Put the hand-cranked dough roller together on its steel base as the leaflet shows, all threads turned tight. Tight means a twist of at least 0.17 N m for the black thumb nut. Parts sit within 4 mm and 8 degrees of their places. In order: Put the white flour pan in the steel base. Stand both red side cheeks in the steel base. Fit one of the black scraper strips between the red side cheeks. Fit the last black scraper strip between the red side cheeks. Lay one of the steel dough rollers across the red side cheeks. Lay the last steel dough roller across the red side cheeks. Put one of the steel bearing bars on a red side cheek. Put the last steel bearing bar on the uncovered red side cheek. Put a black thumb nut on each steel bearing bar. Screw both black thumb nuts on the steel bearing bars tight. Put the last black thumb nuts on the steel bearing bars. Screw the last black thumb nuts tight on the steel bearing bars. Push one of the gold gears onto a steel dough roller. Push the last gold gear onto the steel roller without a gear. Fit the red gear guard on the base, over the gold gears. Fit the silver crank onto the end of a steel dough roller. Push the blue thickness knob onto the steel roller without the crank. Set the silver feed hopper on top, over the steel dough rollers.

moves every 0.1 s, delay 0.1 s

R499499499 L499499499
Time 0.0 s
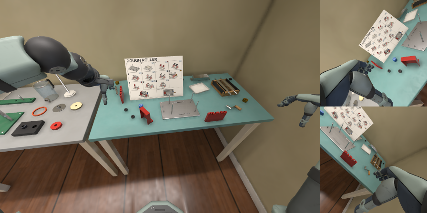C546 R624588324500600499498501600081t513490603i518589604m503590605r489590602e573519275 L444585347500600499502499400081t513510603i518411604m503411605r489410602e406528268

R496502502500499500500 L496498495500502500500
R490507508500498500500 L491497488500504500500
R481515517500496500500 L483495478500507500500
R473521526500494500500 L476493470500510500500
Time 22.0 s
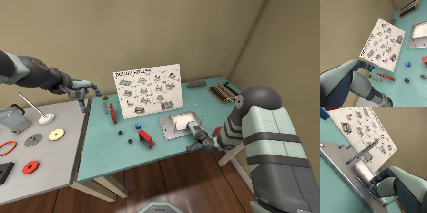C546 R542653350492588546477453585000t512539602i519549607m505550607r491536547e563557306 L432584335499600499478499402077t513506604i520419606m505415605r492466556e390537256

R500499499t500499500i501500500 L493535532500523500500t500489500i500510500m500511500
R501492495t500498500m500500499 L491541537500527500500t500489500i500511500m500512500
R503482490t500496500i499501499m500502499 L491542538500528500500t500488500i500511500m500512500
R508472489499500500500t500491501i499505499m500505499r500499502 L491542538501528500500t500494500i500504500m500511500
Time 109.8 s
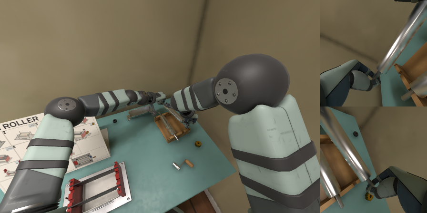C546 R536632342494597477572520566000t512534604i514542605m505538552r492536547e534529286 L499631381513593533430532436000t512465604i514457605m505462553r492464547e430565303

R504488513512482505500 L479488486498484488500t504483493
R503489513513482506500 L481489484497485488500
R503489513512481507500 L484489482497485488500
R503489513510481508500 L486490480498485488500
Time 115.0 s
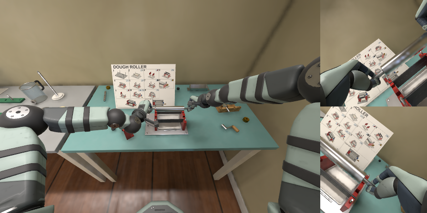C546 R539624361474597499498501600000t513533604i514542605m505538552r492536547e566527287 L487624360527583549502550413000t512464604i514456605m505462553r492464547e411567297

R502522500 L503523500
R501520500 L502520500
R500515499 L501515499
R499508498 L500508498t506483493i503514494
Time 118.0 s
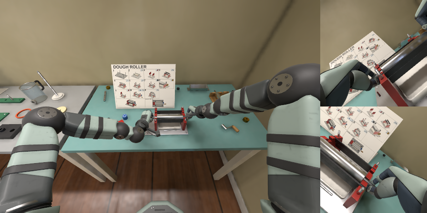C546 R540641361474597499498501600000t513533604i514542605m505538552r492536547e566538295 L487641360526583549502550414000t512464604i514456605m505462553r492464547e417572300

hold
R499500499
Lt504484493
Lt505484493
hold
Rt503513495i502489495 L500500499t504488495i502510496
Rt501505499i501496499 Lt501496499i501504499
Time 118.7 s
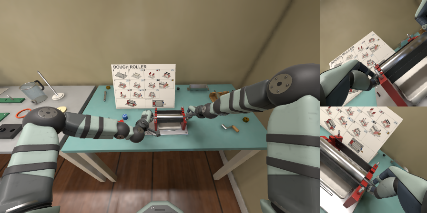C546 R540641361474597499498501600000t513533604i514542605m505538552r492536547e566538296 L488641360527583549502550414000t512464604i514456605m505462553r492464547e417572301

Rt500499500i500501500 Lt499500500i500499500
Lt499501500
R500500499i499500500
Rt501500499i500501500 Lt501501500i500499500
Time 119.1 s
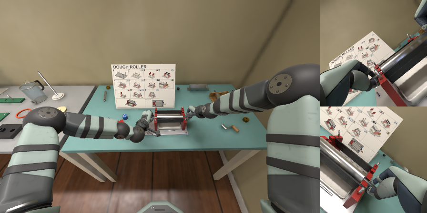C546 R540641361474597499498501600000t513531605i514543605m505538552r492536547e566538295 L488641360527583549502550413000t511465604i514455605m505462553r492464547e417572301

R500500498t500498499i499504500 Lt500503500i499497500
Rt500493500i499510499m500499503r500499502 Lt501507500i499494500m500501502r500501502
Rt500488500i498518499m500500505r500498505 Lt501510500i499490500m500500504r500502505
Rt500488500i499517497m500500505r500498506 Lt501513500i499488500m500502505r500502506
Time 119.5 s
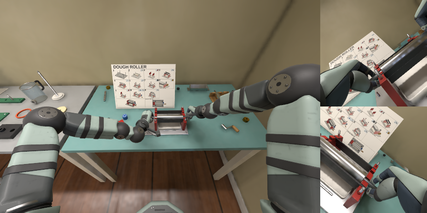C546 R540641361474597499498501600006t513525604i513550605m505537555r492535548e566538296 L488641360527583549502550413002t511471604i513450605m505463555r492465548e417572301

Rt500489500i499513499m500500503r500499505 Lt501512500i499488500m500500505r500502506
Rt500494500i500505500m500498504r500500504 Lt501509500r500501504
Rt500498500i500501501m500499504r500500503 Li500496500m500499503r500500503
Ri500500501m500500504 Lm500500502
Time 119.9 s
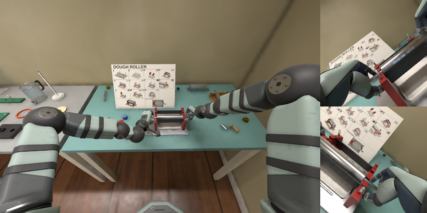C546 R540641361474597499498501600021t513516604i512562605m505536560r492534554e566538296 L488641360526583549502550413019t512483604i512438605m505463560r492466554e417572301

R501499499 L498499498m500500503
R509499499 L491500498
R517497499 L484498499e490497495
R519489499 L482490499e485494492
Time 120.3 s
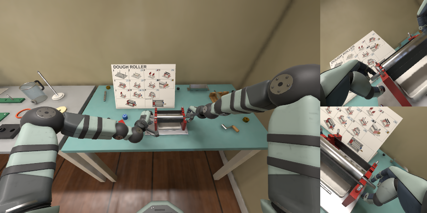C546 R543641361474597499498501600021t513516604i512563605m505537562r492534555e568538295 L484641360526583549502550413020t513483604i513438605m505463562r492466555e415571299

R515479498 L484481498
R504474492498503499500 L490475498499503503500
R492472484495508498500 L494471498498506508500
R478473472491514497500 L497471497495511515500
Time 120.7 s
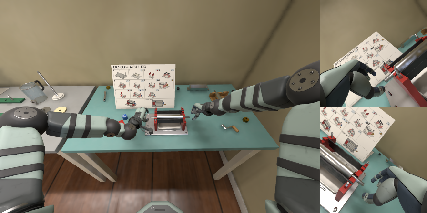C546 R545632358475597497503504600021t513516604i512563605m505537562r492534555e568530289 L480632360524585546496549413020t513483604i513438605m505463562r492466555e408565295

R470475463488519496500 L498473496492515521500
R467476459488521494500 L499474496490518524500
R468478460489520494500 L499475496489518523500e512468493
R476483468491516495500 L500480496491514518500
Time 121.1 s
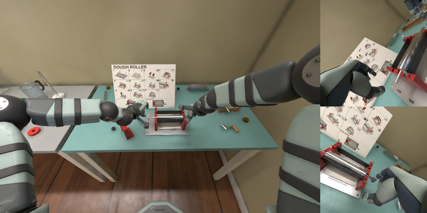C546 R533622343480597488531518593021t513516604i512563605m505537562r492534555e551518278 L479622358506595531462531413021t513483604i513438605m505463562r492466555e411551292

R484488478493511496500 L500487497493510512500
R493494489496506498500 L501493499
L502497500499502502500
R500500499
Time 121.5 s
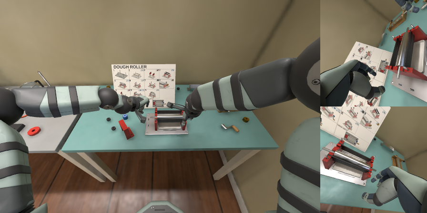C546 R529618337482597484542522588021t513516604i512563605m505537562r492534555e545516273 L478618358498597525452521415021t513483604i513438605m505463562r492466555e414546291

R500499499
hold
hold
hold
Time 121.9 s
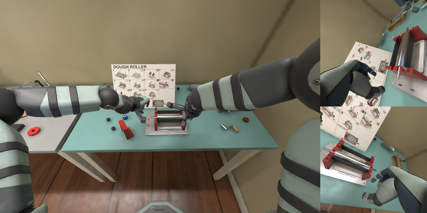C546 R529618337482597484542523588021t513516604i512563605m505537562r492534555e545516273 L478618358498597525451521415021t513483604i513438605m505463562r492466555e414546291

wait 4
L501500499
hold
hold
hold
B502499498
B507497493
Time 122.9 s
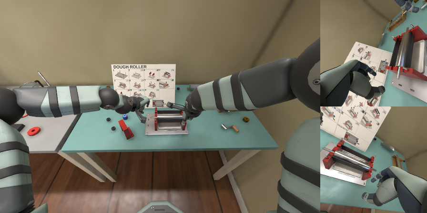C546 R529618337482597484542523588021t513516604i512563605m505537562r492534555e545516273 L479619358498597525452521415021t513483604i513438605m505463562r492466555e414547291

B515494486
B522491479
B530487471
B537483464
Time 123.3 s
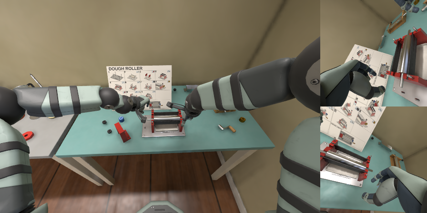C546 R529618338482597484542522588021t513516604i512563605m505537562r492534555e547516276 L479619359498597525452521415021t513483604i513438605m505463562r492466555e416547295

B543481459
B547479455
B550477451
B553475448
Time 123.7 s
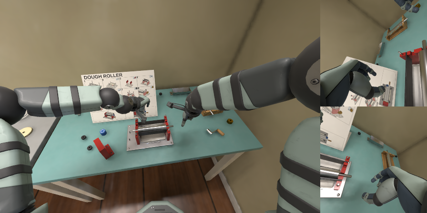C546 R529618337482597484542523588021t513516604i512563605m505537562r492534555e547516276 L479619358498597525452521415021t513483604i513438605m505463562r492466555e417547296

B554475447
B554475446
B553476448
B551476450
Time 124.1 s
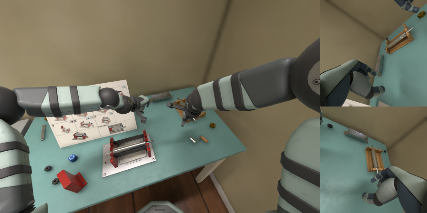C546 R529618337482597484542523588021t513516604i512563605m505537562r492534555e547516275 L479619358498597525452521415021t513483604i513438605m505463562r492466555e416546295

B547478454
B544480457
B539483462
B532486469
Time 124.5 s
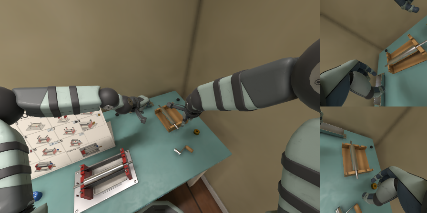C546 R529618336482597484541523588021t513516604i512563605m505537562r492534555e546516274 L478619357498597525452521415021t513483604i513438605m505463562r492466555e415546293

B525489476
B518492483
B510496490
hold
